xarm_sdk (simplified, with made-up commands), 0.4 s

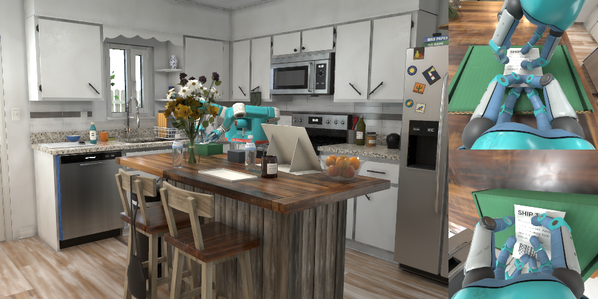R 501 -58 1027, 3 39 -92, -74 -61 -28, 39, tips 0 -27 123, 26 0 123, 0 25 122, -26 0 123. L 436 -68 1024, 88 -5 -47, 29 -73 62, 1, tips 0 8 121, 7 0 121, 0 -6 122, -7 0 122. Base. Camera 2560 2239 1340, -70 -70 -12, -71 71 0
right.set_servo_cartesian([500.6, -58.0, 1026.9, -162.8, 15.8, -45.4])
right.set_gripper_position(260)
right.move_thumb(0.0, -26.6, 123.3)
right.move_index(26.2, 0.0, 123.1)
right.move_middle(0.0, 25.4, 122.3)
right.move_ring(-26.2, 0.0, 122.8)
left.set_servo_cartesian([435.8, -67.8, 1024.4, 127.1, -38.7, 61.2])
left.set_gripper_position(4)
left.move_thumb(0.0, 7.8, 121.3)
left.move_index(7.0, 0.0, 121.1)
left.move_middle(0.0, -6.1, 121.9)
left.move_ring(-6.8, 0.0, 121.5)
base.move(0.0, 0.0, 0.0)

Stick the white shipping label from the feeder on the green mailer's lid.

right.set_servo_cartesian([500.6, -58.6, 1025.3, -162.9, 15.8, -45.4])
right.set_gripper_position(282)
right.move_thumb(0.0, -26.8, 123.4)
right.move_index(26.5, 0.0, 123.3)
right.move_middle(0.0, 28.0, 123.8)
right.move_ring(-26.6, 0.0, 122.9)
left.set_servo_cartesian([436.0, -68.2, 1030.0, 127.1, -38.7, 61.2])
left.set_gripper_position(50)
left.move_thumb(0.0, 11.7, 121.4)
left.move_index(11.4, 0.0, 121.8)
left.move_middle(0.0, -10.7, 122.2)
left.move_ring(-11.3, 0.0, 122.0)
base.move(-0.1, 0.0, 0.0)
